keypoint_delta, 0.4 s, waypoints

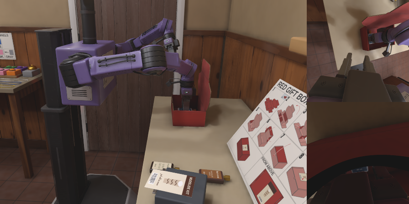R 166 447 1124, 0 100 0, -4 0 -100, 68. L 124 240 1322, 25 87 -42, -36 -32 -88, 34. Base. Camera 1245, 1 34 94, 100 -2 0

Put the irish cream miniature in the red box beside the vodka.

R495409488 L500500500 B500500500
